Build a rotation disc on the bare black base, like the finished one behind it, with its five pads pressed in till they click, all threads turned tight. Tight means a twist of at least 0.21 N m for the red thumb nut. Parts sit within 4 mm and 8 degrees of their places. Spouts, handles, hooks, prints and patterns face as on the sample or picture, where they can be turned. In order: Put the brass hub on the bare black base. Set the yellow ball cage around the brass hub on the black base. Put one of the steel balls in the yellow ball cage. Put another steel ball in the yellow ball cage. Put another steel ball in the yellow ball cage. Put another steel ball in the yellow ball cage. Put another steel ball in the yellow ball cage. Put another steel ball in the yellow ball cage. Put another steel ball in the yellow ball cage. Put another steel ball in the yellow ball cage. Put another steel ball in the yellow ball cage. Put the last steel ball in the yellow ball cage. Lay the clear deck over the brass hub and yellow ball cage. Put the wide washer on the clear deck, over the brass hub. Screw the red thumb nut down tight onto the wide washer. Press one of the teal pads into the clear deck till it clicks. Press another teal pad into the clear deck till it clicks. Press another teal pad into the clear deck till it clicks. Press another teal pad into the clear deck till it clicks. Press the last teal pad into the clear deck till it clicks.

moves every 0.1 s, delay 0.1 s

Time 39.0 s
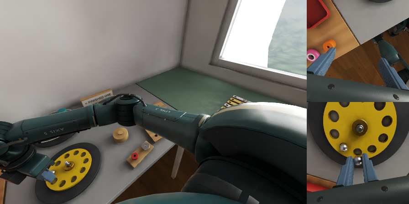C538 R413610286500600500597500477018e482561315 L410580239500600500600500494089e379532171 E459538

R500500500
hold
R500503500
R500510501
R500514501
R500514501
R500512500
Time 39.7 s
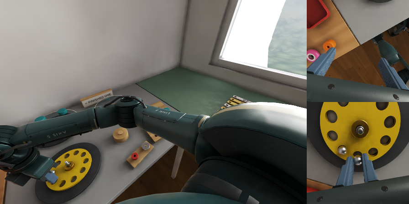C538 R413614286500600500597500477018e482563315 L410580239500600500600500494089e379532171 E459538

R500508500
R500504500500500500510
R500501500500500500506
hold
hold
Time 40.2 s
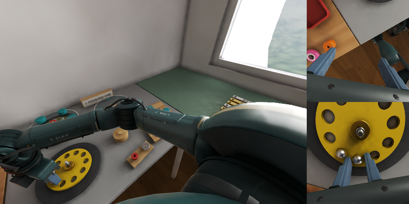C538 R413618286500600500597500477024e482565315 L410580239500600500600500494089e379532171 E459538

hold
hold
R500489500
R500478501
R503471503
R509472506500500500506
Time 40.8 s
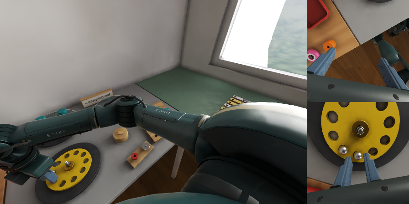C538 R413611286500600500597500477024e482563315 L410580239500600500600500494089e378532171 E459538

R521480514
R533490522
R540496527
R543499528
R544500529
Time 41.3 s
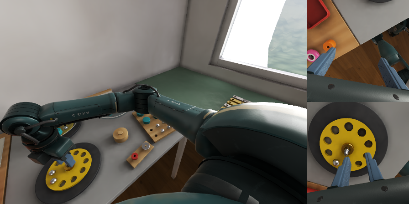C538 R428604297500600500597501477030e493560327 L410580239500600500600500494089e379532171 E459538

R544501530
R544501530
R544500529
R543500529
R544500530
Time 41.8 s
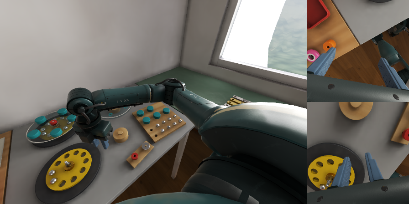C538 R453604312500600500597501477030e519561340 L410580239500600500600500494089e379532171 E459538

R544500530
R544500530
R543500529
R544501530
R543500530
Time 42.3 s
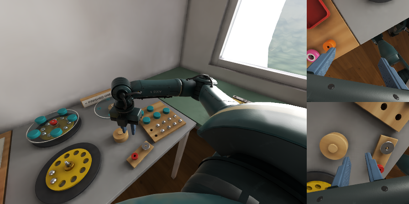C538 R477604328500600500597500477030e547559343 L410580239500600500600500494089e379532171 E459538

R543500529
R544500530
R543501529501501500500
R537507525
R530514520
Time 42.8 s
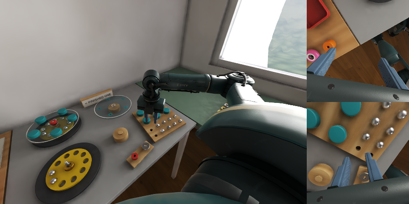C538 R498604342499600500597501476030e573554336 L410580239500600500600500494089e378532171 E459538

R517518511
R506518504
R501512501
hold
hold
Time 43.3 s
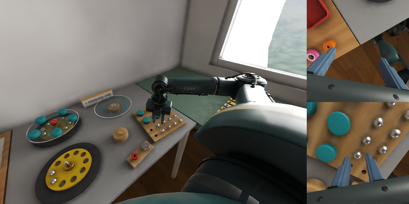C538 R507612348499600500597501476030e580553332 L410580239500600500600500494089e379532171 E459538

hold
R499509500
R499518500
R499517500
R499510500
R500505499
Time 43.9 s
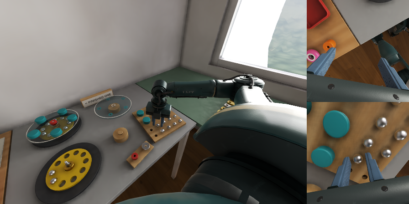C538 R506617348499600500597501476030e580555333 L410580239500600500600500494089e378532171 E459538

hold
hold
R500500500500499500484
hold
hold
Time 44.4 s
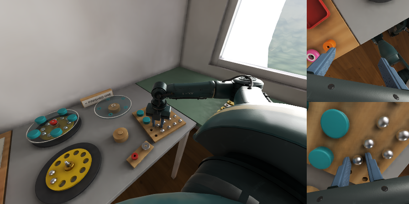C538 R506619348499600500597501476028e580555333 L410580239500600500600500494089e379532171 E459538

hold
hold
hold
R500489500500501500495
R499477500
R498471500
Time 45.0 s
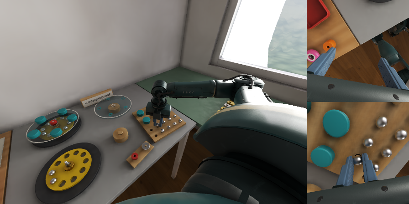C538 R506617348499600500597501476018e580555332 L410580239500600500600500494089e379532171 E459538

R496470498
R487475490
R476482482
R467491475e470506514
R461497471e462508515
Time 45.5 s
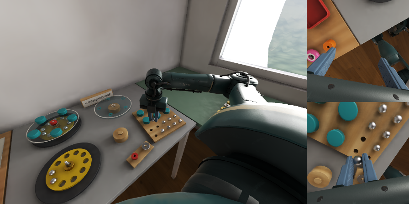C538 R499603343500600501597501476018e575554335 L410580239500600500600500494089e378532171 E459538

R459500469499500500500e456509514
R458501468
R458500469
R458500468
R458500468
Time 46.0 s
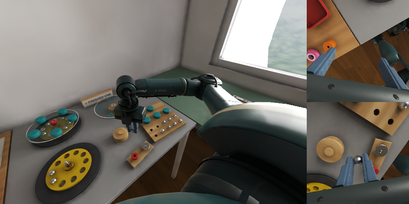C538 R476602326500600500597500476018e551559342 L410580239500600500600500494089e378532171 E459538

R459500469
R459500468
R459500468
R459500469
R459500469
